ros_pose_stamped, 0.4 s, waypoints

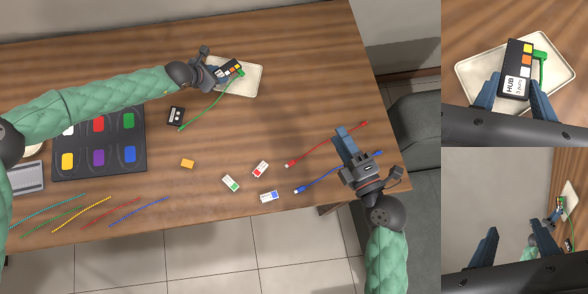R 983 113 286, 45 89 -4, 7 -8 -99, 50. L 1034 542 45, 71 -16 -68, -22 -98 0, 43. Camera 558 119 1107, 25 22 -94, 65 -76 -1
right_pose: {position: {x: 0.9831, y: 0.1132, z: 0.2861}, orientation: {x: -0.709, y: 0.131, z: -0.193, w: 0.665}}
right_gripper: {position: 0.0504}
left_pose: {position: {x: 1.0337, y: 0.5421, z: 0.0452}, orientation: {x: 0.911, y: -0.102, z: 0.396, w: 0.045}}
left_gripper: {position: 0.0434}

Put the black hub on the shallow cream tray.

right_pose: {position: {x: 0.9846, y: 0.1147, z: 0.2861}, orientation: {x: -0.710, y: 0.132, z: -0.192, w: 0.664}}
left_pose: {position: {x: 1.0345, y: 0.5424, z: 0.0459}, orientation: {x: 0.909, y: -0.106, z: 0.400, w: 0.049}}
left_gripper: {position: 0.0335}
